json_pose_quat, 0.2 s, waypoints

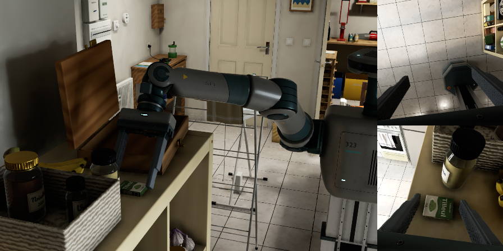R 800 -541 1504, 65 0 -76, 0 -100 0, 80. L 624 239 1523, 0 0 -100, 0 -100 0, 128. Camera 1687 -121 1973, -90 -29 -33, -31 95 1
{"right": {"position": [0.800, -0.541, 1.504], "rotation": [0.000, 0.938, -0.001, 0.347], "gripper": 0.080}, "left": {"position": [0.624, 0.239, 1.523], "rotation": [0.000, -1.000, 0.000, 0.001], "gripper": 0.128}}

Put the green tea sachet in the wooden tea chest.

{"right": {"position": [0.800, -0.540, 1.497]}, "left": {"position": [0.623, 0.239, 1.523]}}
